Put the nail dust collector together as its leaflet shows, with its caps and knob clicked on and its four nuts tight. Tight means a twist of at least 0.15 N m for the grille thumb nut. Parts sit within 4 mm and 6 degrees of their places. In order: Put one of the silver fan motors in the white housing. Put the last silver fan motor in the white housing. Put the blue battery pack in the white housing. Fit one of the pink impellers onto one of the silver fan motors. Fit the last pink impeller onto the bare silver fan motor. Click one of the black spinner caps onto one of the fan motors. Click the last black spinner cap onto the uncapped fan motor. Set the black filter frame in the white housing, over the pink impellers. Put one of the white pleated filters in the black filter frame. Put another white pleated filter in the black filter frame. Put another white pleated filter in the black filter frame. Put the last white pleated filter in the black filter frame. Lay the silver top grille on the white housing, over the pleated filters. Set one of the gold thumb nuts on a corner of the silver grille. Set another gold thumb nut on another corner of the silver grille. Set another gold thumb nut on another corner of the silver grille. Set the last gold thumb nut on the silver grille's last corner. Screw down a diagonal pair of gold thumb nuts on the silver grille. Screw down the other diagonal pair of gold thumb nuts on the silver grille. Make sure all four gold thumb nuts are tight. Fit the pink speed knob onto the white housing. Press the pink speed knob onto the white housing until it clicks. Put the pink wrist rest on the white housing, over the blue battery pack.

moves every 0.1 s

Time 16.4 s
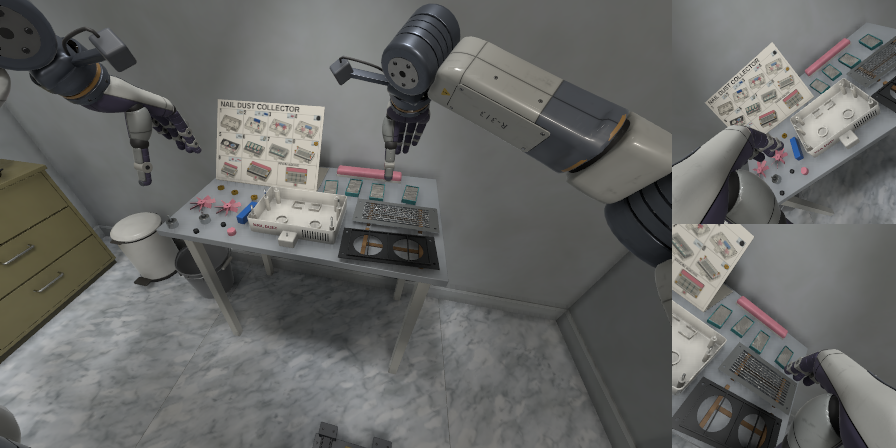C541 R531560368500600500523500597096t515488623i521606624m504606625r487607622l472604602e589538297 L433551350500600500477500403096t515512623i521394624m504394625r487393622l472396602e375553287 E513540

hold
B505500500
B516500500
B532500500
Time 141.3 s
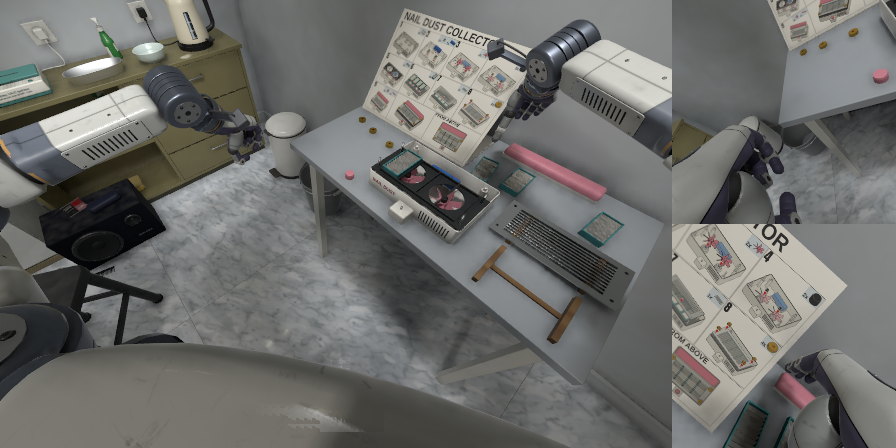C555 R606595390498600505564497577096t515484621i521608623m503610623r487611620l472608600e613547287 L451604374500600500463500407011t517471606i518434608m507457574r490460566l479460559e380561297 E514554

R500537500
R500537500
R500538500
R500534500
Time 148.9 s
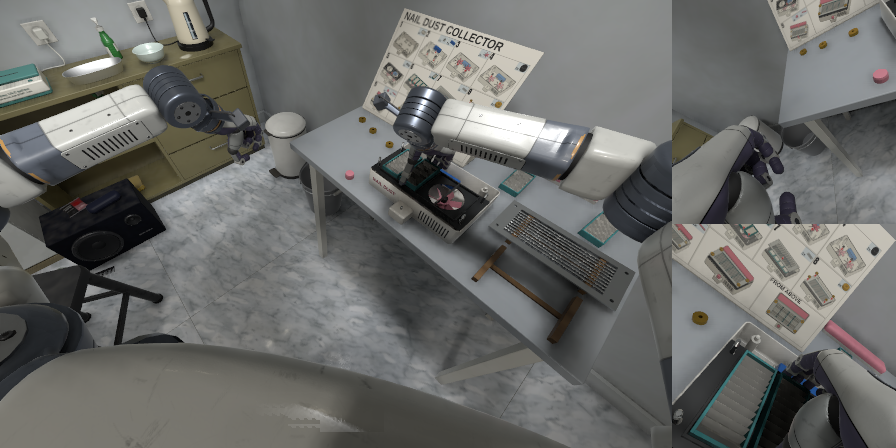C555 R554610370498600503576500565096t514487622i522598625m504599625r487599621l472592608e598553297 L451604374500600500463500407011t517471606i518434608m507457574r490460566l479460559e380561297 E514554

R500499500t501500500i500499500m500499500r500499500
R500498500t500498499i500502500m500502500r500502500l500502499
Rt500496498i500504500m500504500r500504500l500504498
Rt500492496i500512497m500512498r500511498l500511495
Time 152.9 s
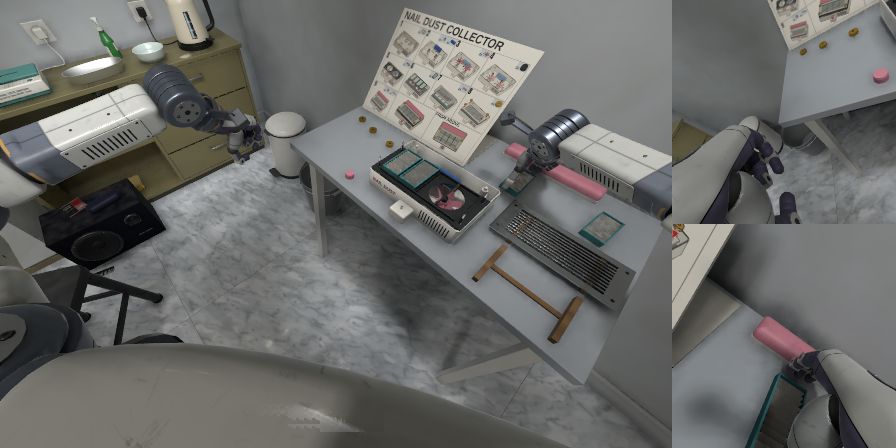C555 R626624378499600505576497565096t515484621i521609622m504610624r488611620l472608600e621560278 L451604374500600500463500407011t517471606i518434608m507457574r490460566l479460559e380561296 E514554

R500507500
hold
hold
Rt500505502i500496502m500493501r500494502l501493504
Rt500512503i500490503m500487501r500488502l501488507
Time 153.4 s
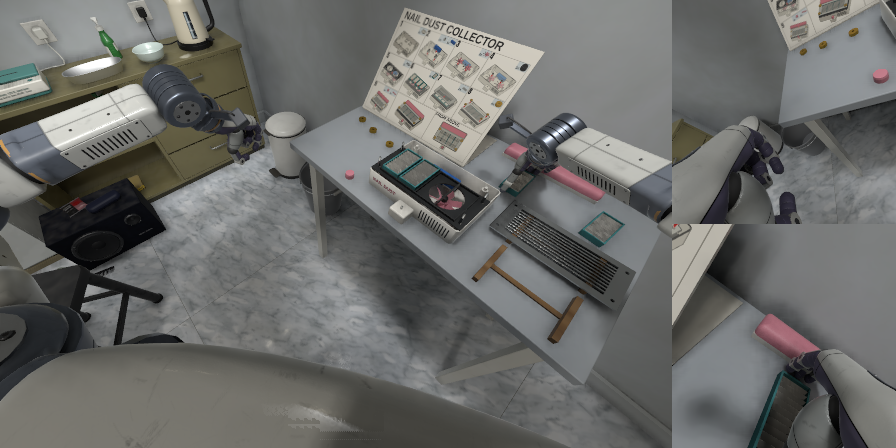C555 R626626378499600505576497565096t515484621i521609622m504610624r488611620l472608600e621561278 L451604374500600500463500407011t517471606i518434608m507457574r490460566l479460559e380561297 E514554

Rm500489501r500488501l500490505
Rt500504501i500493502m500498501r500494500
Rt499499500m500498501r500499500l500498501
Rt499505501i500495502m500497501r500499501
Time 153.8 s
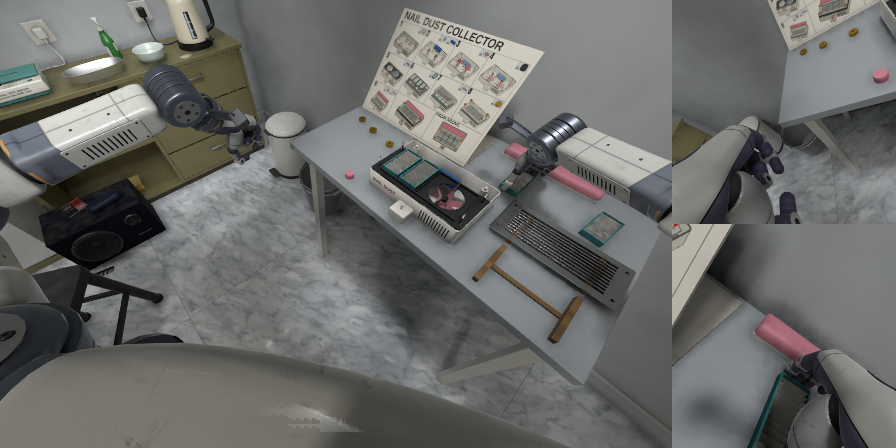C555 R626625378499600506576497565096t516489623i521601625m504601625r488600621l472596606e621561278 L451604374500600500463500407011t517471606i518434608m507457574r490460566l479460559e380561297 E514554

Rt500511502i500493501r500498501
Ri500494501r500499500
Rt500515504i500489501m500492500l500495502
Rt499513504i500488501r500499500
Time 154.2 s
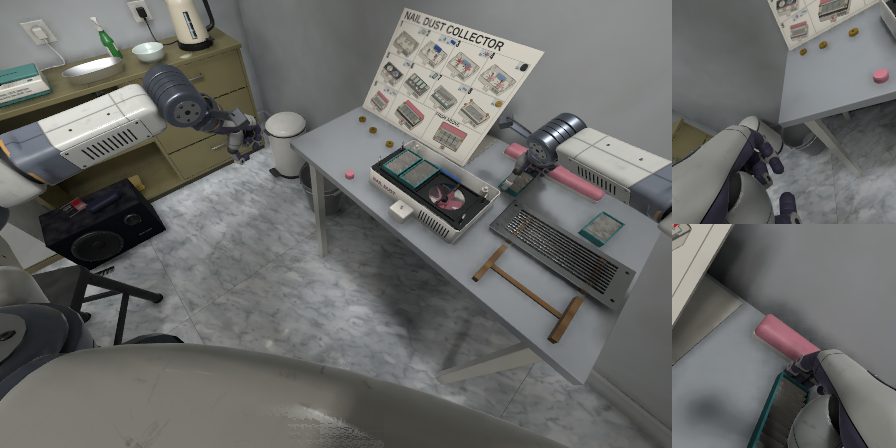C555 R627625378499600506576497565096t516489623i521600625m504600625r488601621l472595607e621561278 L451604374500600500463500407011t517471606i518434608m507457574r490460566l479460559e380561297 E514554

Ri500489501r500498501
Ri500491501m500494500r500497501
hold
Rr500499500
R500496500
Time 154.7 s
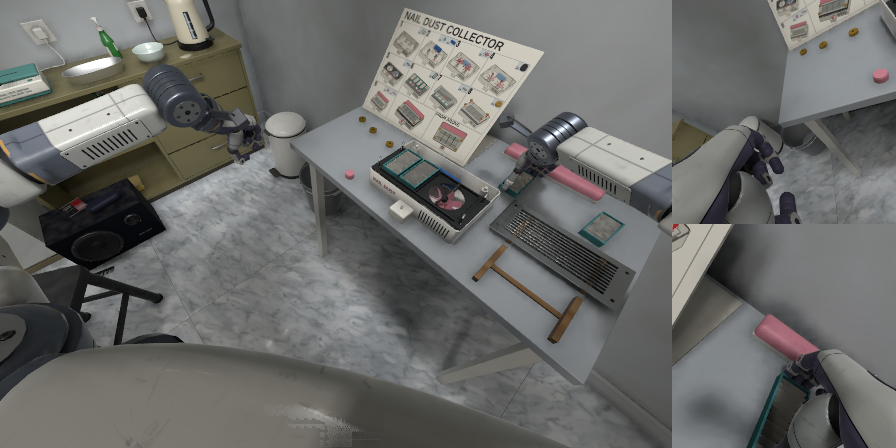C555 R627625378499600505576498565096t515487623i521599625m504599625r488599622l472591609e621560278 L451604374500600500463500407011t517471606i518434608m507457574r490460566l479460559e380561297 E514554

R499488500e502491498
R496474499e504485498
R490462497e505480497
R480458494
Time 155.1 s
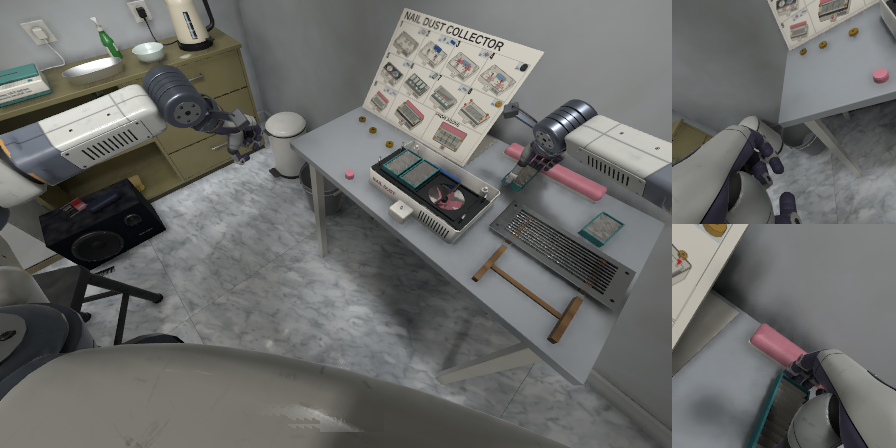C555 R625619378499600506576497565096t515487623i521599625m504599625r488599622l472591609e623556277 L451604374500600500463500407011t517471606i518434608m507457574r490460566l479460559e380561296 E514554

R467461491
R457472487
R451481486
R448490485499499501500e495492505 Le500501500
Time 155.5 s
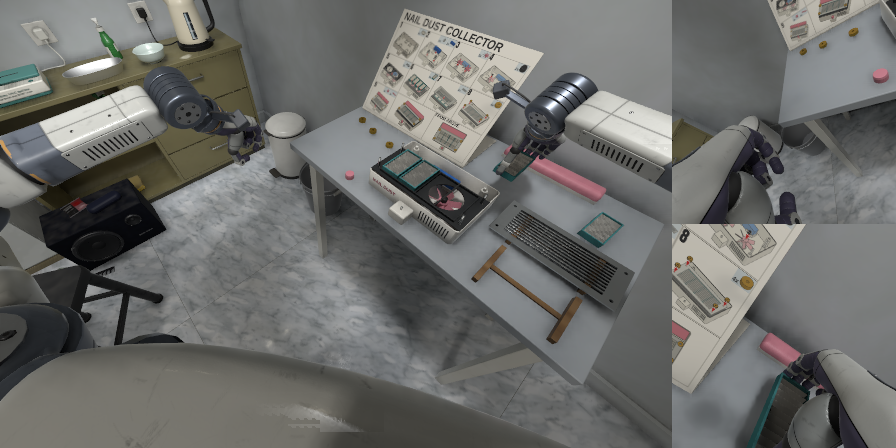C555 R610605373499600506576497565096t515487623i521598625m504599625r488599622l472591609e624551277 L451605374500600500463500407011t517471606i518434608m507457574r490460566l479460559e380561297 E514554

R446495485e493494508
R445499484e490497511
R446500484e487499514
R446501484e486499514
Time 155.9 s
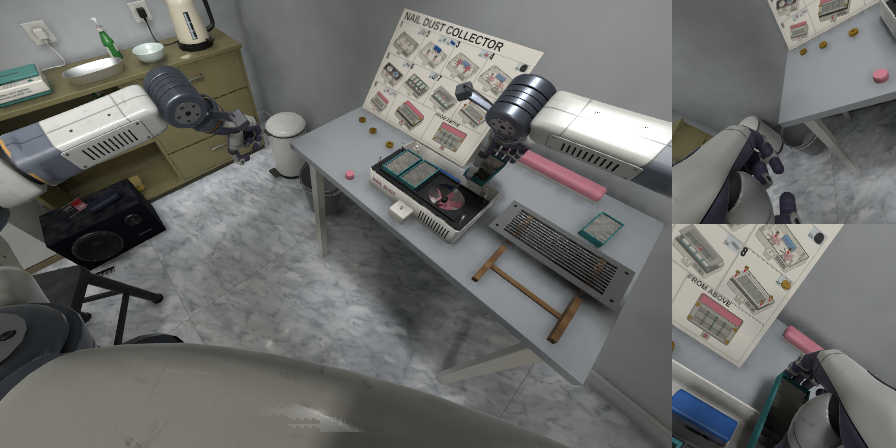C555 R588604367498600506575498566096t515487623i521598625m504599625r488599622l472591609e620549280 L451604374500600500463500407011t517471606i518434608m507457574r490460566l479460559e380561297 E514554

R447502485499499501500e484501516
R451504486e483502516
R458504488e483502515
R469507491e486504513
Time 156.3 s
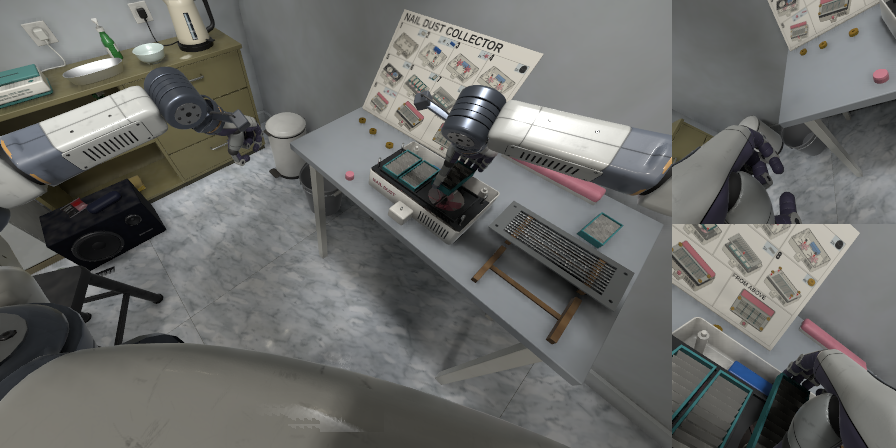C555 R569605361498600505575498566096t515487623i521599625m504599625r488599622l472591609e614550287 L451605374500600500463500407011t517471606i518434608m507457574r490460566l479460559e380561297 E514554

R478509494e490504508
R488508496
R495504498
Rt500517504i500492501m500495500
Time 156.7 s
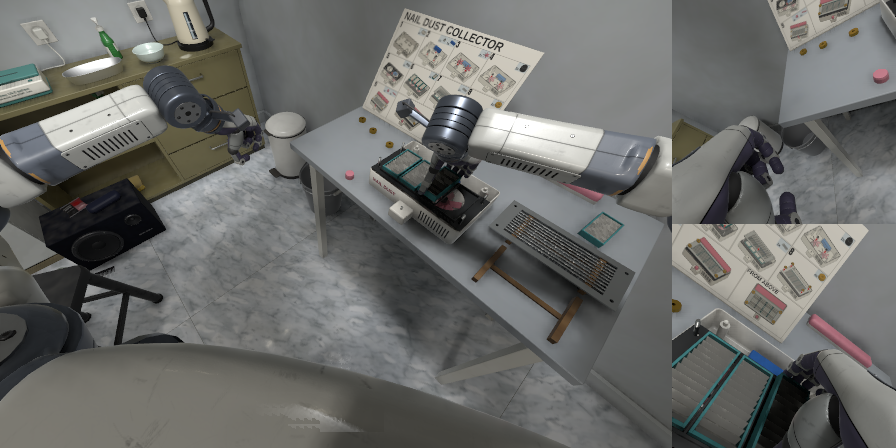C555 R563607359497600505575499566096t515487623i521599625m504599625r488600622l472591609e611551289 L451604374500600500463500407011t517471606i518434608m507457574r490460566l479460559e380561296 E514554

hold
hold
R500501500501499504500
R500502500502499508500
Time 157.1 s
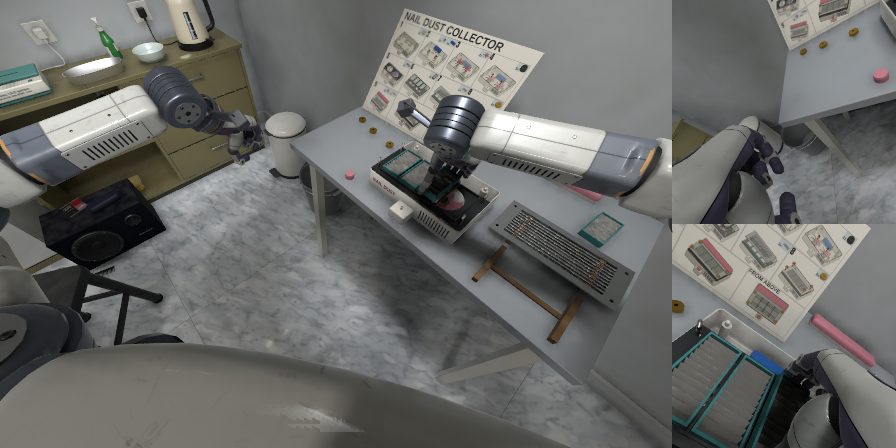C555 R563607359496600505575500567096t515488623i521599624m504600625r488600622l472591609e611551288 L451604374500600500463500407011t517471606i518434608m507457574r490460566l479460559e380561296 E514554

R500503500
R500503500501500503500
R500503500
hold
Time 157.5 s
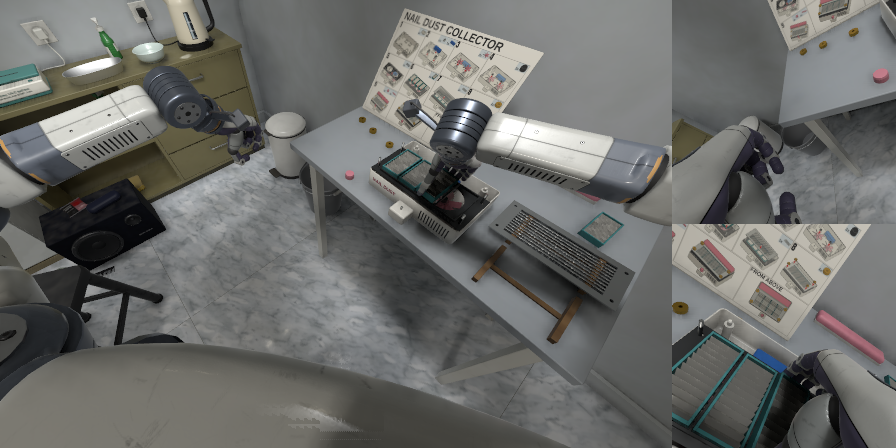C555 R563609359490599507574503567096t515488623i521599624m504600625r488600622l472591609e614553287 L451604374500600500463500407011t517471606i518434608m507457574r490460566l479460559e380561296 E514554

R503501500
R506500500
hold
R503500500
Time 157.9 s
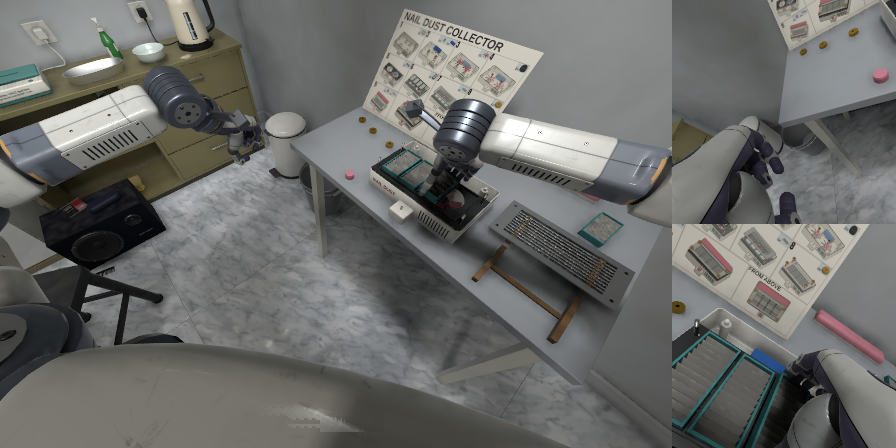C555 R564609359490599506574503567096t516488623i521599624m504599625r488600622l472591609e614553286 L451604374500600500463500407011t517471606i518434608m507457574r490460566l479460559e380561297 E514554

R501502500500500499500
R501503500499500498500
R500504501498500497500
R499504501498500496500
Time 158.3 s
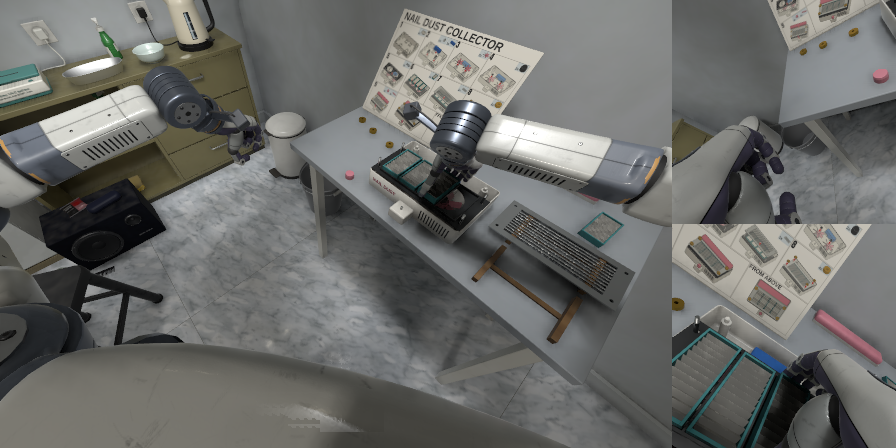C555 R564610359492600505574502567096t516487623i521599624m504599625r488599622l472591609e613553287 L451604374500600500463500407011t517471606i518434608m507457574r490460566l479460559e380561297 E514554

R498504501498500495500
R497503501499500496500
R497502501499500497500
hold
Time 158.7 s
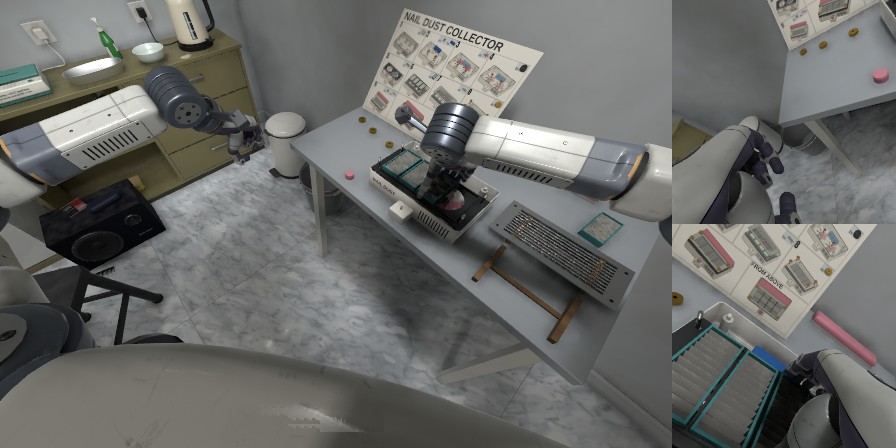C555 R563611360498600503574500567096t516488623i521599624m504599625r488600622l472591609e611553289 L451604374500600500463500407011t517471606i518434608m507457574r490460566l479460559e380561297 E514554

Rt498516503
hold
hold
Rt500508502i500496501m500497500
Rt501500500i500501500m500499500r500499500
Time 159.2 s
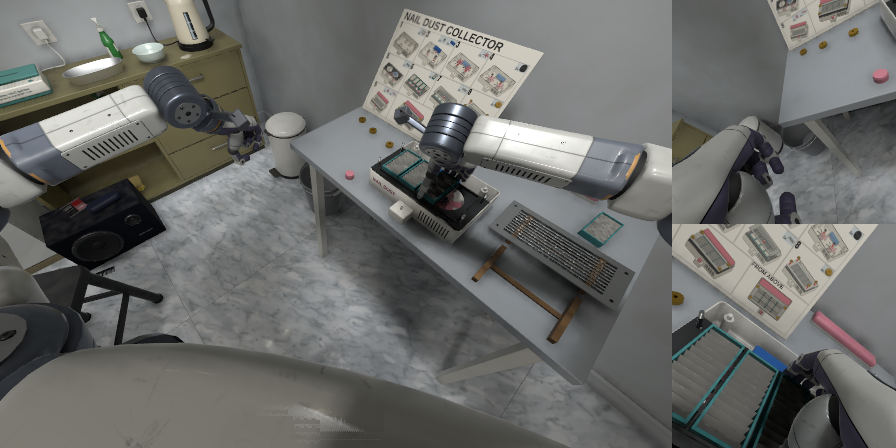C555 R563611360498600503574499567096t515488623i521600624m504600625r488600622l472591609e610553289 L451604374500600500463500407011t517471606i518434608m507457574r490460566l479460559e380561297 E514554

Rt501498499i500502500m500502500r500502500l500502499
Rt500496498i500504500m500504500r500504500l500504498
Rt500492495i500511497m500511498r500510498l500511495
Rt499494497i500509497m500510498l500513493
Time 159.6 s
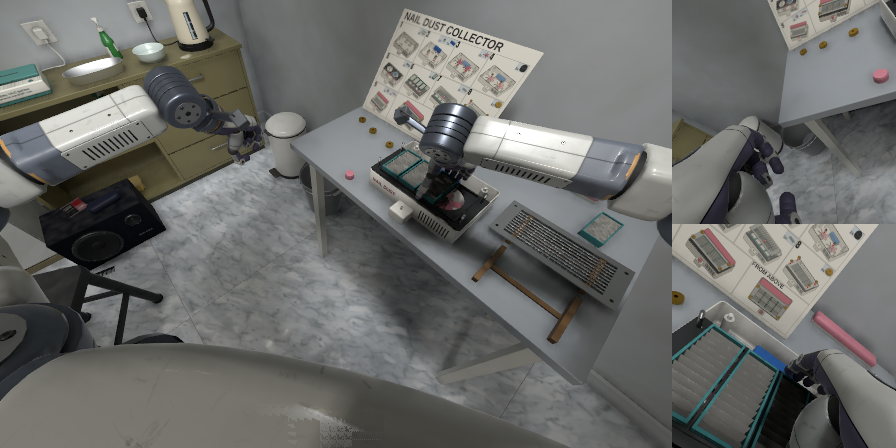C555 R563611360498600503574500567096t516483621i521605624m504605624r488605621l472596606e610553289 L451604374500600500463500407011t517471606i518434608m507457574r490460566l479460559e380561297 E514554

Rt499500500i500505498m500506499l500509495
Rt502504502m500501500l500504497
Ri500499501
Rt501502501
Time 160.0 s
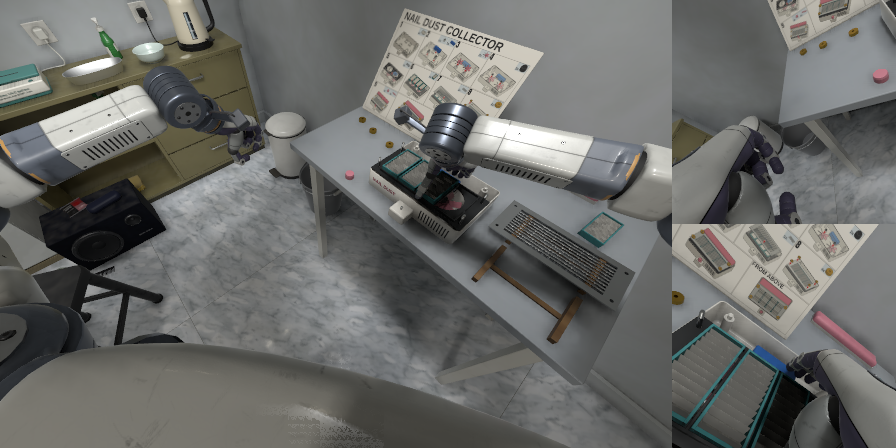C555 R563611360498600503574500567096t517484621i521610622m504611623r488610620l473603603e610553289 L451604374500600500463500407011t517471606i518434608m507457574r490460566l479460559e380561297 E514554

Rt498500500m500499500
R500499500t498500500i500499500
hold
hold
hold
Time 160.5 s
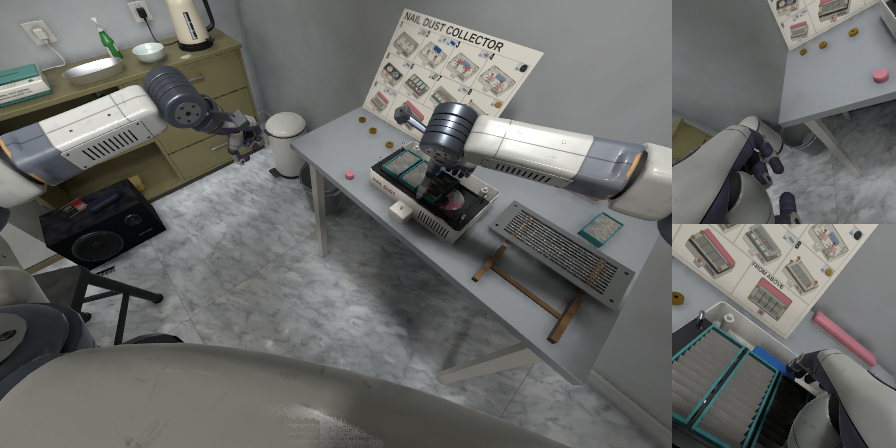C555 R563611360498600503574500567096t515484621i521609622m504610623r488610620l473603603e610553289 L451604374500600500463500407011t517471606i518434608m507457574r490460566l479460559e380561297 E514554

R502490499
R507482498
R522479496500501500500e516487487 Le500501500
R538484492500502500500e524489479
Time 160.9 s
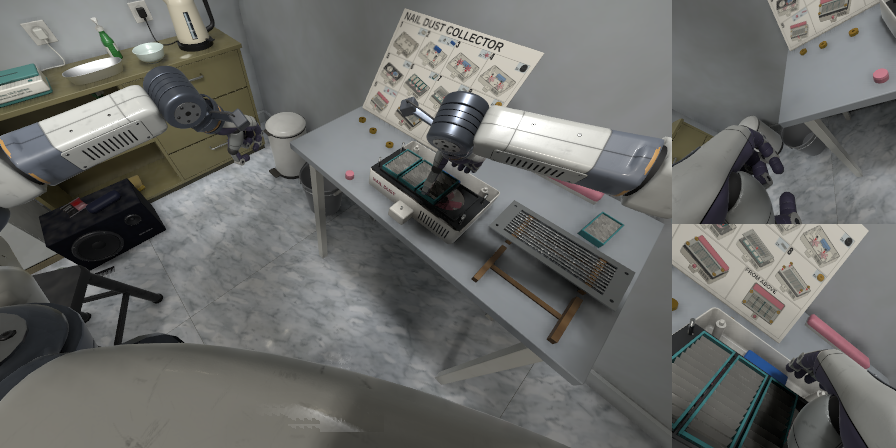C555 R566605359498600503575500567096t515484621i521609622m504610623r488610620l473603603e613550287 L451604374500600500463500407011t517471606i518434608m507457574r490460566l479460559e380561296 E514554

R551491489500502500500e532493470
R556497488500502500500e533499466
R558500488501503500500e532499463
R558501488e528500464
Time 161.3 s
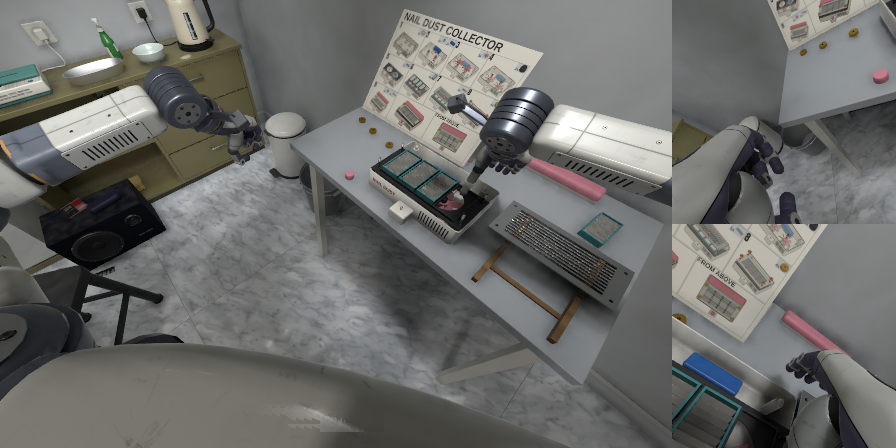C555 R587603355498600504577499564096t515484621i521609622m504610623r488610620l473603603e625549275 L451604374500600500463500407011t517471606i518434608m507457574r490460566l479460559e380561297 E514554

R557500488500502500500e525499464
R558499488500502500500
R558500487500503499500
R558500488501503499500
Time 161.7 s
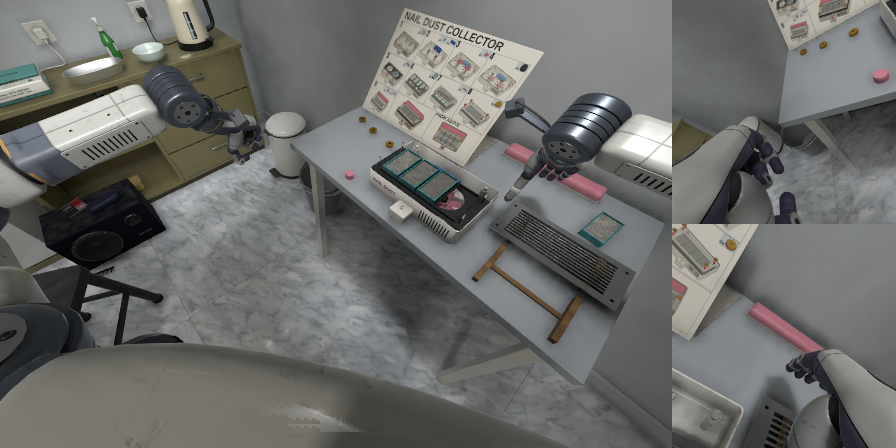C555 R610603350498600504579499562096t515484621i521609622m504610623r488610620l473603603e634548260 L451604374500600500463500407011t517471606i518434608m507457574r490460566l479460559e380561297 E514554

R557501488l499502499
R557501488500502500500e512499469
R557500488500503500500l499502498e510497472
R557499488501503499500l499504497
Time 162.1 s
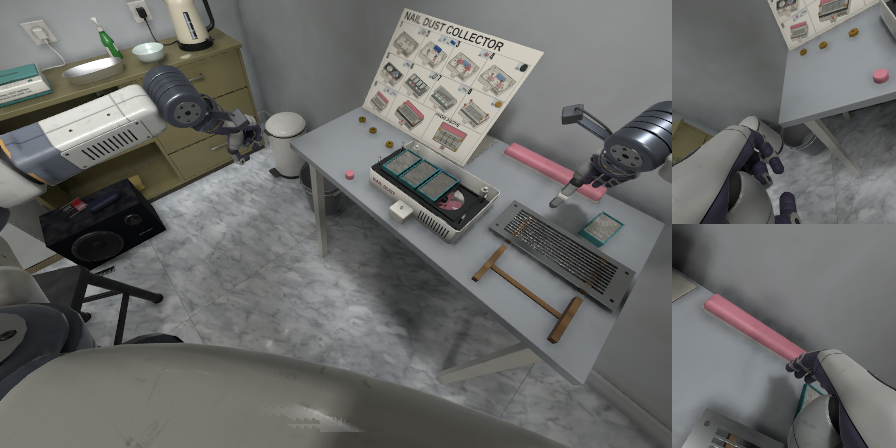C555 R633603345498600504580499559096t515484621i521609622m504610623r488610620l472605602e639549248 L451604374500600500463500407011t517471606i518434608m507457574r490460566l479460559e380561297 E514554

R558499487501503499500l500503498
R556501488
R548508490500502500500l500502499
R538516492l499502499
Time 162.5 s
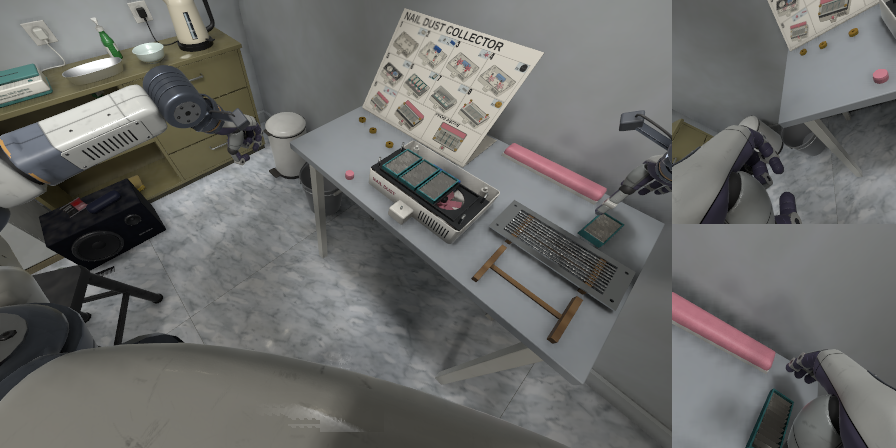C555 R654604340499600505582498557096t515484621i521609622m504610623r488610620l473606601e642550241 L451604374500600500463500407011t517471606i518434608m507457574r490460566l479460559e380561297 E514554

R523525495
R510530498501501499500e500506500
R502529500l500501499e499506504
R500523500e499505504
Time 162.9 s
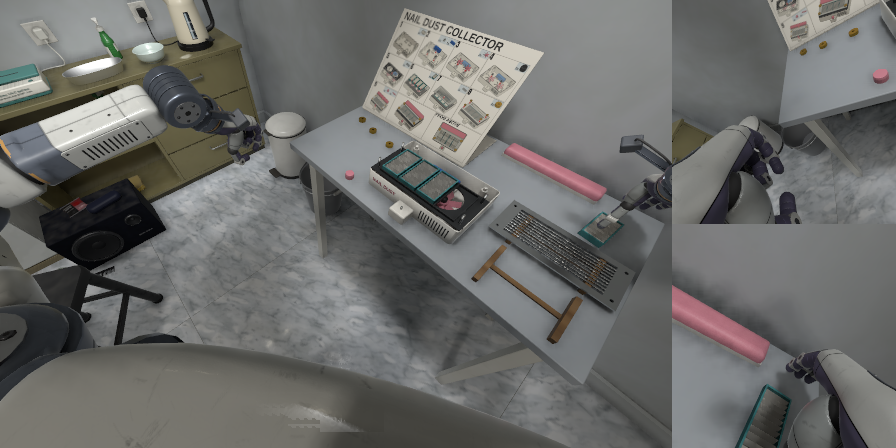C555 R661613339500600505583497556096t515484621i521609622m504610623r488610620l472608600e642553240 L451604374500600500463500407011t517471606i518434608m507457574r490460566l479460559e380561297 E514554

R500513500
Rl500501499
hold
hold
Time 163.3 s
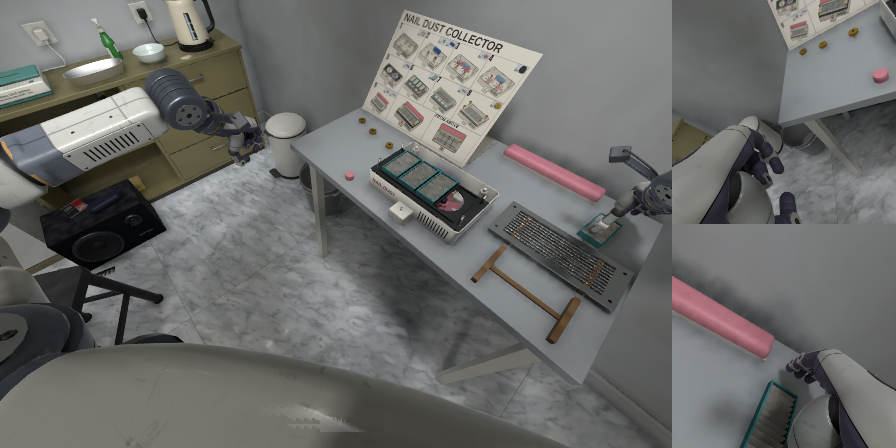C555 R661619339500600506583497556096t515484621i521609622m504610623r488610620l473604602e642554240 L451605374500600500463500407011t517471606i518434608m507457574r490460566l479460559e380561296 E514554

R500508500500500501500l499502499
R501516499l499503498
R501521499l499502499
R501518499l499502498
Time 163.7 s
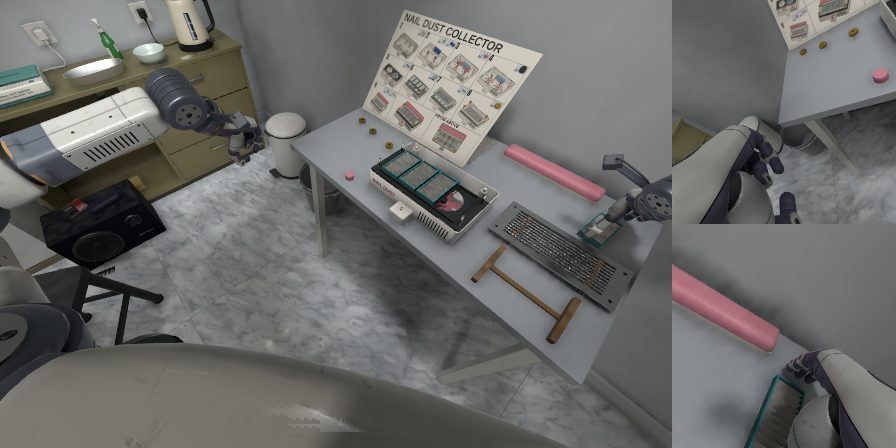C555 R661624339499600506583498556096t515484621i521609622m504610623r488610620l473605602e641556241 L451605374500600500463500407011t517471606i518434608m507457574r490460566l479460559e380561296 E514554

R500511500
R500504500l499503498
hold
Rt500504502i500495503m500495502r500495502l500494503
Rt500511503i500489503m500489502r500489502l500490506
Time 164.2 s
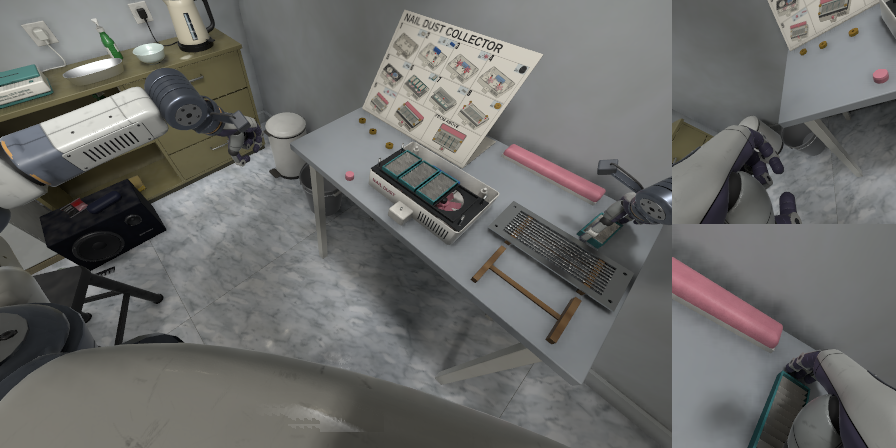C555 R661626339499600506583498556096t515485621i521608623m504609624r488609620l472605602e641557241 L451605374500600500463500407011t517471606i518434608m507457574r490460566l479460559e380561296 E514554

Ri500489503m500489502
Rt500508502i500492501
Rt500499500i500497501m500500501r500499500
Rt500504501i500496501m500499500r500499500
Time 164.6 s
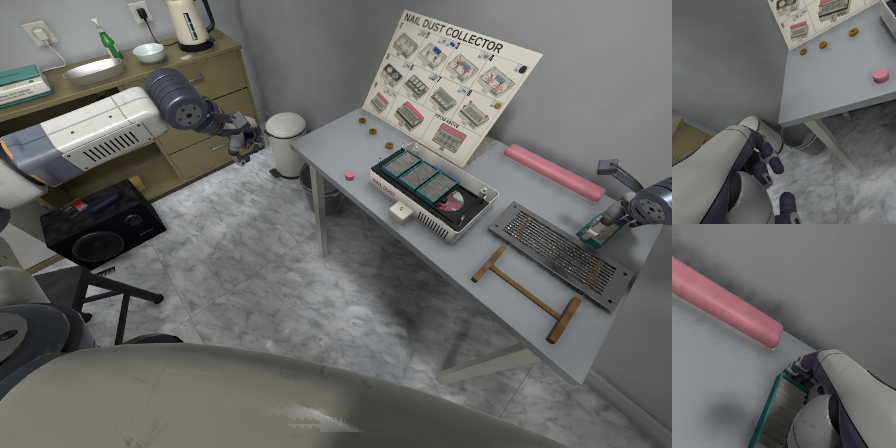C555 R661626339499600506583498556096t515488623i521600625m504601625r488601621l472596606e641557241 L451605374500600500463500407011t517471606i518434608m507457574r490460566l479460559e380561296 E514554

Rt500510502i500495501
Rt500512502m500497500
Rt500514504i500489501m500492500l500497501
Rt499514504i500488501m500491500r500498501l500495502
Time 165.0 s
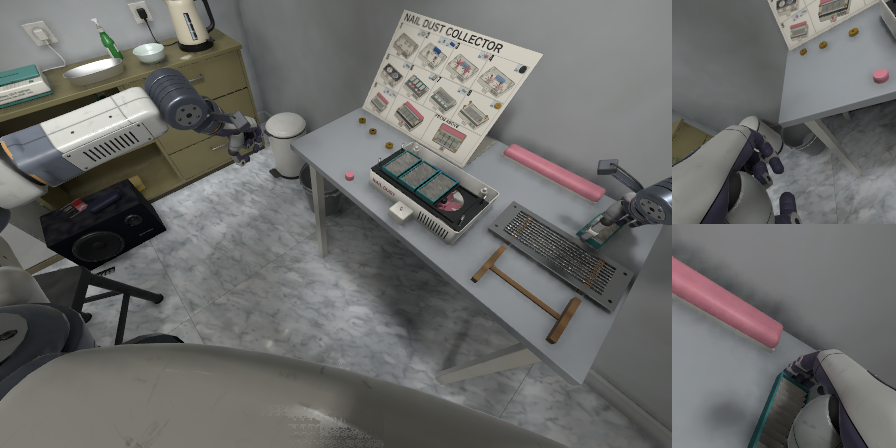C555 R661626339499600506583498556096t515489623i521600625m504601625r488601621l472595607e641557241 L451605374500600500463500407011t517471606i518434608m507457574r490460566l479460559e380561296 E514554

Rt499515504
Rt500516504i500492501m500494500r500498500
hold
hold
R500491500
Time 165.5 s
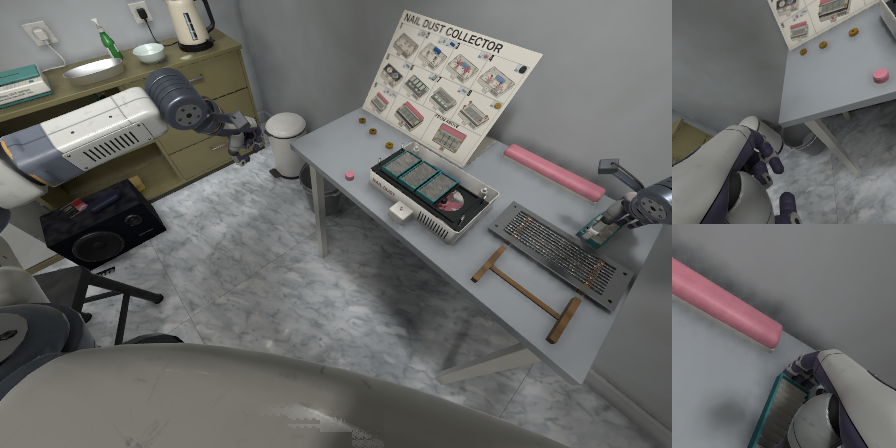C555 R661626339499600506583498556096t515487623i521598625m504599625r488600621l472591608e641557241 L451605374500600500463500407011t517471606i518434608m507457574r490460566l479460559e380561296 E514554

R500480500
R500463500
R498451500
R491446501e501482496 Le500500501
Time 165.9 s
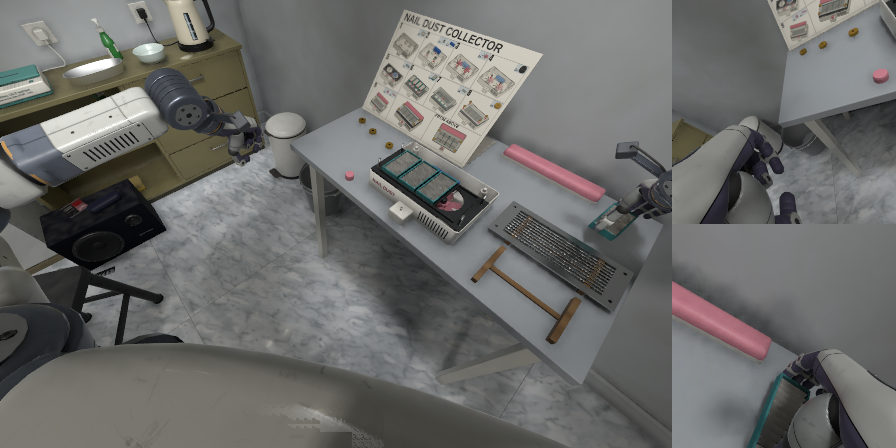C555 R661614339499600506583498556096t515487623i521598625m504599625r488599621l472591608e642554239 L451605374500600500463500407011t517471606i518434608m507457574r490460566l479460559e380561296 E514554

R482447503500499500500
R467460504
R453474506499498501500
R444489507499497501500
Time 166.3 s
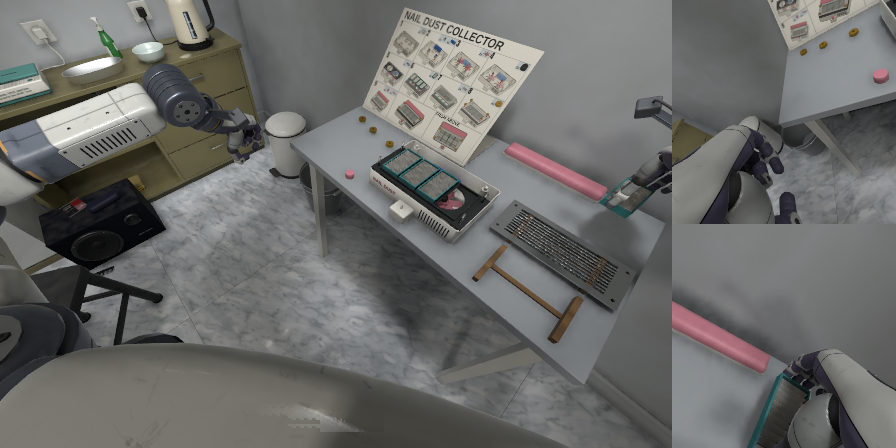C555 R649596340499600506582498557096t515487623i521598625m504599625r488599621l472591608e642547240 L451604374500600500463500407011t517471606i518434608m507457574r490460566l479460559e380560297 E514554

R442496508
R441500507500497500500e494496521
R441501507e492495525
R441500507499497501500e491494526
